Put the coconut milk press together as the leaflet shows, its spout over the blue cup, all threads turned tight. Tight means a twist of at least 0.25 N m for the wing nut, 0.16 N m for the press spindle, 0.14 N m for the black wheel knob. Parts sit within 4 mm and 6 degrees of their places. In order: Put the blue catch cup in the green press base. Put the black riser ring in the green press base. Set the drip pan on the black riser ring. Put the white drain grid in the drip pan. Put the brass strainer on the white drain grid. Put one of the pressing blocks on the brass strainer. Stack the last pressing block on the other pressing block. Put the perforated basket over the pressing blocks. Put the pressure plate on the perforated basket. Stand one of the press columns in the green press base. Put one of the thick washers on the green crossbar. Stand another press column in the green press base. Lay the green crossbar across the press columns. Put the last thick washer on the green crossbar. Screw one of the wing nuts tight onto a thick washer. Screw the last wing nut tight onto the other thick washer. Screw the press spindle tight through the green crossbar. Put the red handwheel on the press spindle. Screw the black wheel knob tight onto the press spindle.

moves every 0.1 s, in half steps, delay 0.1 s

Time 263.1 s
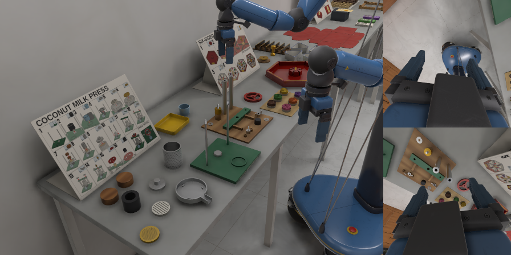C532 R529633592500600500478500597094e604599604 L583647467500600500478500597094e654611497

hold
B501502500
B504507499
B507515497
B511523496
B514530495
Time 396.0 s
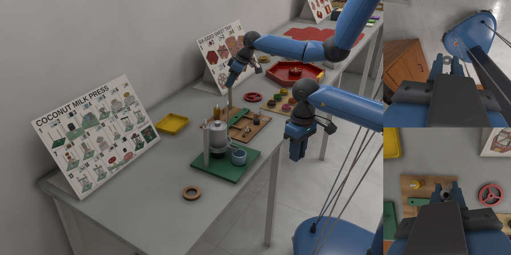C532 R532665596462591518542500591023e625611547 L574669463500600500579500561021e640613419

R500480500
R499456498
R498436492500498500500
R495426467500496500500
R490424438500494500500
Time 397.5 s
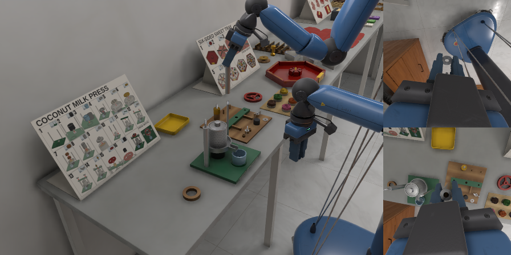C532 R525619546458590512528500596023e617610536 L574669463500600500579500561021e640613419

R488448415498494501500
R490454420500494500500
R493466435500494500500
R494480447499494498500
R496492464
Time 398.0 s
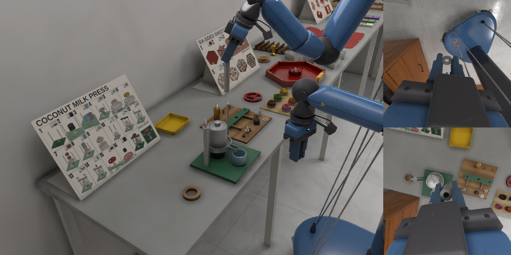C532 R522607525458590510522500597023e608606529 L574669463500600500579500561021e640613419

R499502480
R500506491500498500500
R499508498
R500506500
R501504502
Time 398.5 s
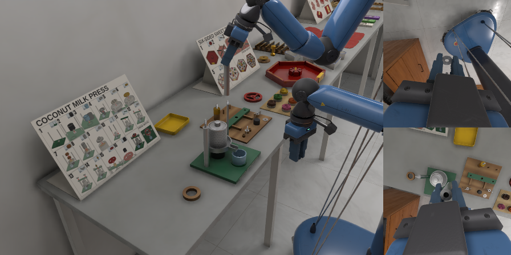C532 R522609520458591509521500598023e607605527 L574669463500600500579500561021e640613419

hold
hold
hold
R504508498
R506518499
R506520499
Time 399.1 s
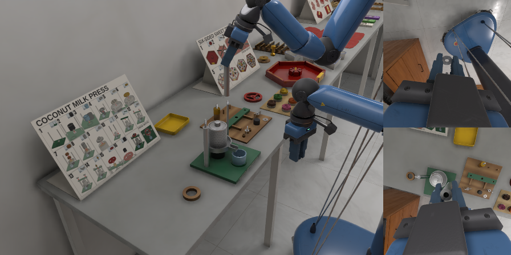C532 R522610520458590509521500598023e608606527 L574669463500600500579500561021e640613419

R504516500499500503500
R502510499
R502506499
R500504500
R500504500
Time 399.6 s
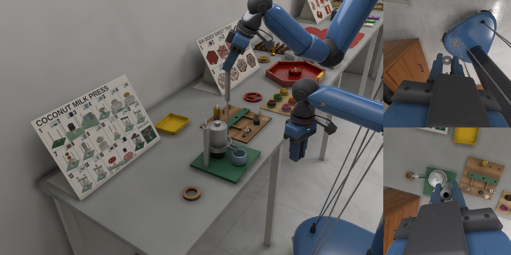C532 R523614520457590508521501598023e612608528 L574669463500600500579500561021e640613419

R500504500
R502504499
R502502499
hold
R500500500
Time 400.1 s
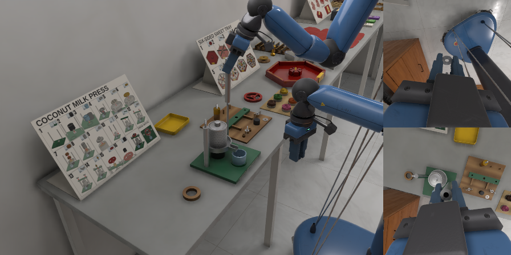C532 R523615520457590508521501598023e612608528 L574669463500600500579500561021e640613419

hold
R501500502
R501510502
R502524499
R502544499
R500562500
R500574500
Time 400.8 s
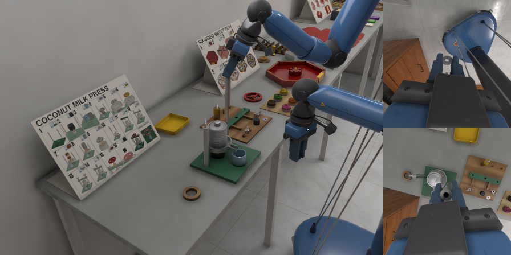C532 R523621520457590509521501598023e615609528 L574669463500600500579500561021e640613419

R502578499
R502578499
R500576500
R502576499
R502574499
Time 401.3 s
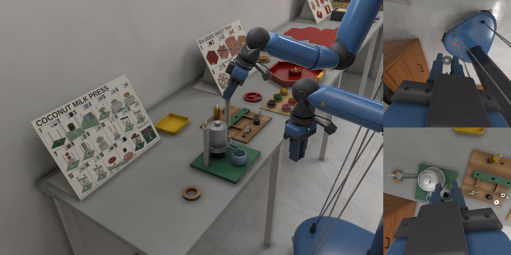C532 R523643520457590509521501598023e623612530 L574669463500600500579500561021e640613419

R503566501
R501554502
R500540500
R502530499
R502518499
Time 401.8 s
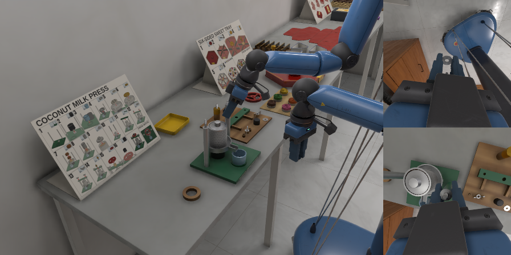C532 R523660520457590508521501598023e626612530 L574669463500600500579500561021e640613419

R500510500
R500504500
hold
R502500499
hold
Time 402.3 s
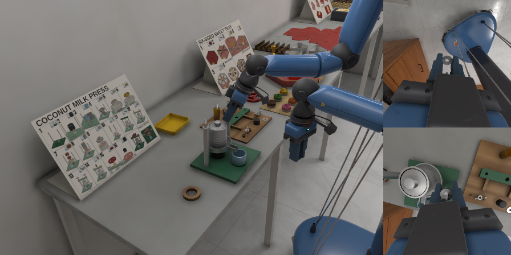C532 R523663520457590509521501598023e626612530 L574669463500600500579500561021e640613419

R500500500500500500510
hold
hold
hold
R500500500
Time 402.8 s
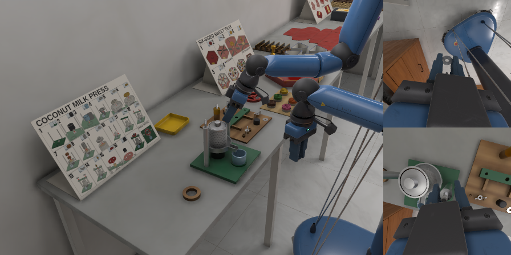C532 R523663520457590509521500598033e626612530 L574669463500600500579500561021e640613419

hold
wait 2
R500490500
R500478500
R500460500
R504442500501498497500
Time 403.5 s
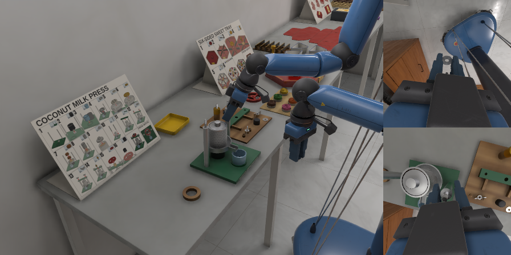C532 R523661520457590509521501598033e626612530 L574669463500600500579500561021e640613419

R524442499500486491500
R545458501502470486514
R553494523506456480500
R549530552507446477500
R536550574507446477500
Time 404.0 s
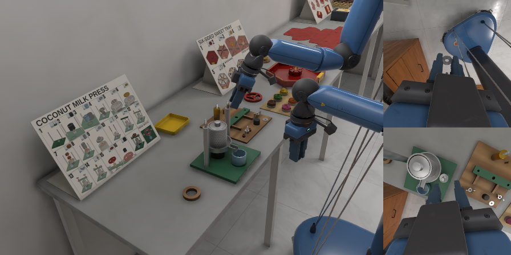C532 R531650522465594503500497600033e628613532 L574669463500600500579500561021e640613419

R521558585508452480500
R510562590507456483500
R509562591507458483500
R506560590508458485500
R504560587509458487500
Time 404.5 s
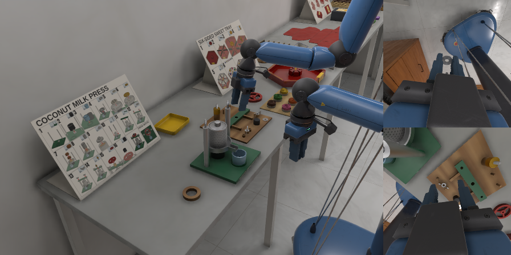C532 R537666545484599497455495589047e625612537 L574669463500600500579500561021e640613419

R505558580507462488500
R505554571506464488500
R504546554506468488500
R502538537505474491500
R502528523502482495500
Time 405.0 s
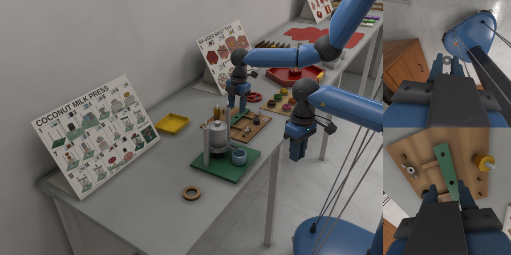C532 R538682566497600499426499567047e615609544 L574669463500600500579500561021e640613419

R502518513503490496500
R500506504502496499500
hold
hold
hold
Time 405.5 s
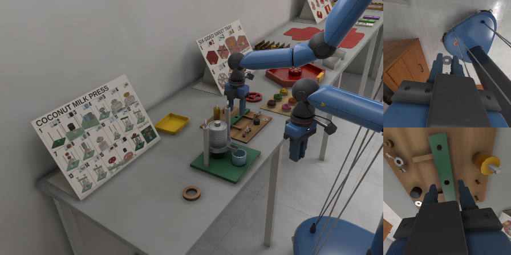C532 R538686569500600500420500560047e612607546 L574669463500600500579500561021e640613419

R500510500
R500522500
R500530500
R500534500
R500526500
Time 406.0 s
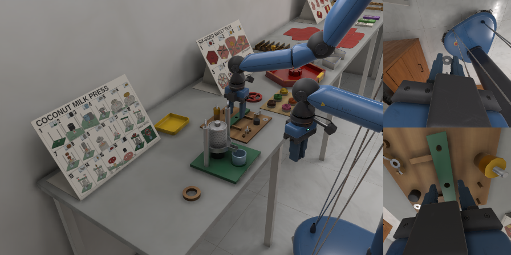C532 R538691569500600500420500560047e610606546 L574669463500600500579500561021e640613419

R500516500
R502508499
hold
hold
R500498500500500500473
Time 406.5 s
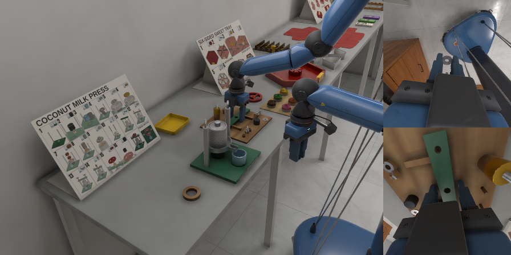C532 R538695569500600500420500560047e609606547 L574669463500600500579500561021e640613419

hold
hold
hold
hold
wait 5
R500492500
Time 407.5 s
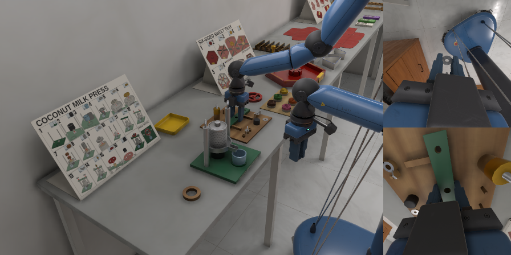C532 R538695569500600500420500560032e609606547 L574669463500600500579500561021e640613419

R499482498
R497462495
R495444489
R487422473497500504500
R482412458495502504500
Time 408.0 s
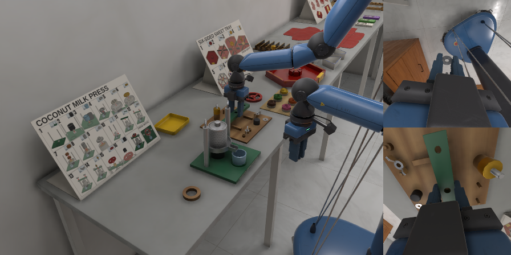C532 R537686567500600500420500560032e611607545 L574669464500600500579500561021e640613419

R479412448
R475414443496500502500
R472416442495500504500
R473418440495500504500
R473418440497500504500
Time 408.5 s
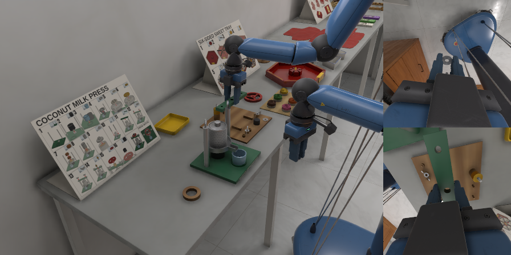C532 R531663552496600496421499561032e612608541 L574669463500600500579500561021e640613419

R474418437497500504500
R475422434
R475426430498500501500
R478436422
R482450413502498499500
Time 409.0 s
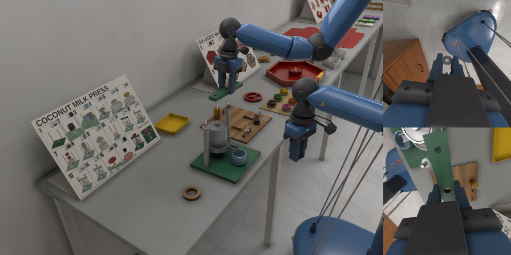C532 R524642534494600494421499561032e606605536 L574669463500600500579500561021e640613419

R487464409504496498500
R490472407503494496500
R493480412503494496500
R494488423503496496500
R495496440503496496500
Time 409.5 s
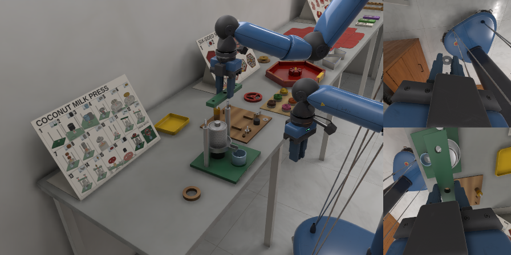C532 R521635509497600497418499558032e598600526 L574669463500600500579500561021e640613419

R496502455503496496500
R499506471
R501506484502500499500
R501506493
R499504498
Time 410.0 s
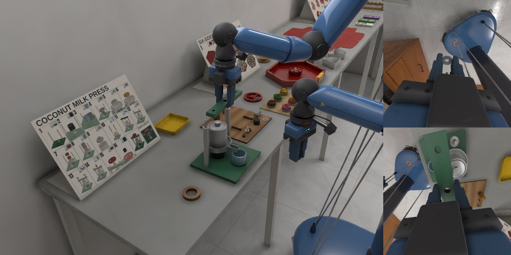C532 R520637500500600500417500557032e595598521 L574669463500600500579500561021e640613419

R500502500
R503500501
hold
hold
hold
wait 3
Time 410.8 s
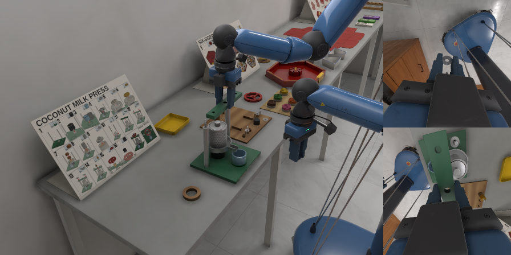C532 R520639500500600500418500557032e596598521 L574669463500600500579500561021e640613419

hold
R492498506
R482504513
R472508520
R470510521
R479510512
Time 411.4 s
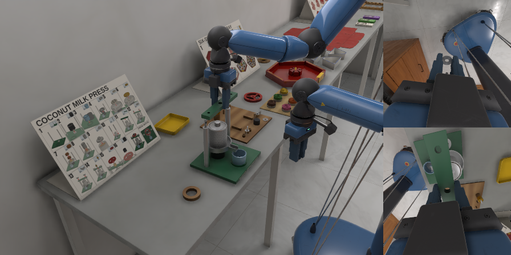C532 R515641503500600500418500557032e593596521 L574669463500600500579500561021e640613419

R493510503
R500508500
R504506500
R504506500
R502506499
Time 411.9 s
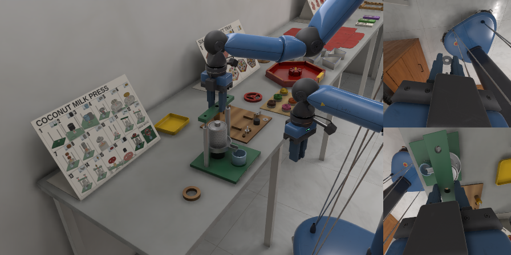C532 R514644504500600500418500557032e591595522 L574669463500600500579500561021e640613419

R500508500
R500508500
hold
hold
hold
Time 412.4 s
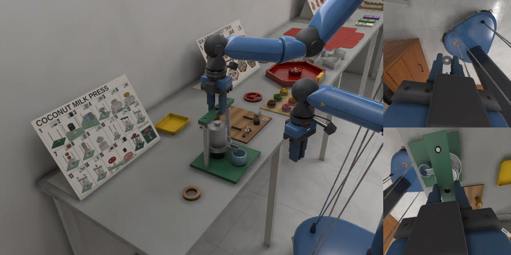C532 R513647504500600500418500557032e592595522 L574669463500600500579500561021e640613419

R502498499
R500500500
R500504500
R500506500
R502508499
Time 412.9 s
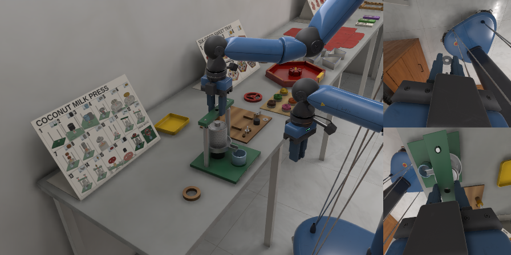C532 R513648504500600500418500557032e591595522 L574669463500600500579500561021e640613419

R503510501
R503510501
R502506499
hold
R500498500
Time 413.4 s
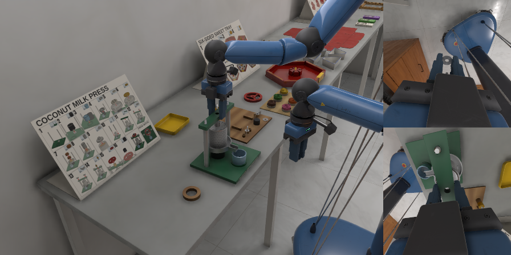C532 R514652504500600500418500557032e592595522 L574669463500600500579500561021e640613419

hold
hold
R502498499500500500510
hold
hold
hold
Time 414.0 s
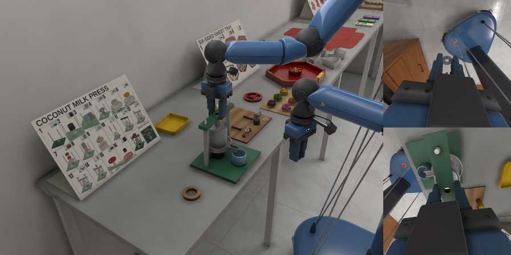C532 R514652504500600500418500557034e592595522 L574669463500600500579500561021e640613419

hold
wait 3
R501502502
hold
hold
R500492500
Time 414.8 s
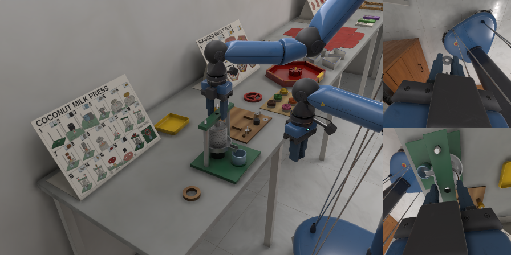C532 R514652505500600500418500557042e592595522 L574669463500600500579500561021e640613419

R502482499500502500500 L498498501
R512468501498510501500 L491494504
R529460504497520504500 L478488509500498500500
R556462511497532504500 L457476516500494500500
R582468518495542503500 L438466523501492502500
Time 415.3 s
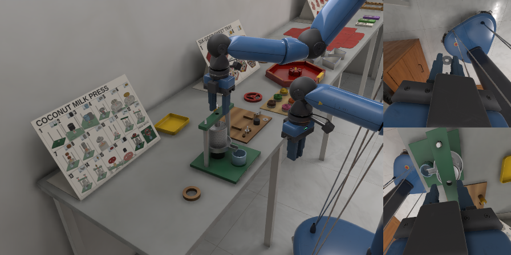C532 R517646505498600499422500563042e595598523 L571668464500600500579500562021e638614421

R592484533495546503500 L425458529501490502500
R589502546496546502500 L418454533499490503500
R584516555497544499500 L414454533499490503500
R579524562499544498500 L413454531501490502500
R574528566499542498500 L415454530501490502500
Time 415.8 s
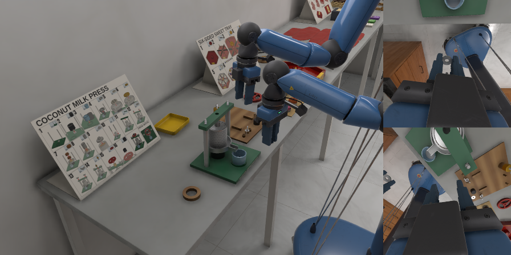C532 R540643515495600496454501589042e617610530 L551656472499600500573501568021e619614433

R574528566500542496500 L415454532501490502500
R574526566502542495500 L415454532501490502500
R572526567502542495500 L415454532501490502500
R565524562502538495500 L415454532501490502500
R557520553502534495500 L416456529500490500500
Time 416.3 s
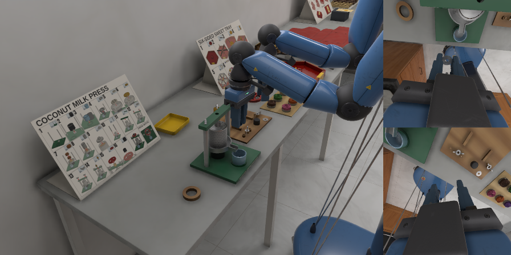C532 R560650534497600498493502600042e639614534 L527644481498600501566501575021e596608445

R545518543503528496500 L424460526500490500500
R534514534503522496500 L433466523500492500500
R524508522501514497500 L447478519499492498500
R515504513502508499500 L459488516499492498500
R507502505502504499500 L472498511
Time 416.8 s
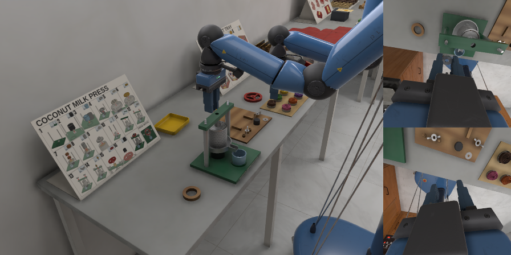C532 R571655545500600499518501598042e649615534 L507634488499600500559500581021e577596453

L485504505500498500500
L494506501500498500500
L498508501
L500508500
L502504499
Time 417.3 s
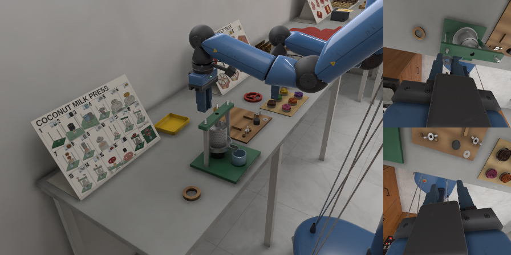C532 R572655545500600500520500598042e649615534 L503635489500600500557500582021e573593455

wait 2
L500500500
hold
L500500500
L500508500
L500518500
